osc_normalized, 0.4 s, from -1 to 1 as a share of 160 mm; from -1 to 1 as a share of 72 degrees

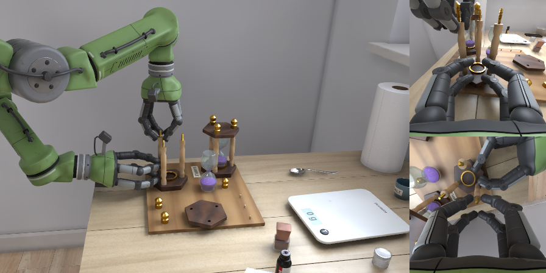R 462 135 126, 0 0 -100, -96 28 0, 12, tips 19 -14 146, 18 13 146, -18 7 147, -18 -8 147. L 437 85 49, 98 11 -17, 11 -99 1, 13, tips 18 15 146, 18 -15 146, -18 -15 146, -18 15 147. Base. Camera 414 -733 506, 16 90 -41, 99 -16 4

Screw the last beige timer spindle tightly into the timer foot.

[0.000, 0.000, 0.000, 0.000, 0.000, 0.000, 0.65, 0.000, -0.021, 0.000, 0.000, 0.036, 0.000, 0.000, 0.062, 0.002, 0.000, -0.062, 0.002, 0.000, 0.000, 0.000, 0.000, 0.000, 0.000, 0.78, 0.000, 0.000, 0.000, 0.000, 0.000, 0.000, 0.000, 0.000, 0.000, 0.000, 0.000, 0.000, 0.000, 0.000, 0.000]
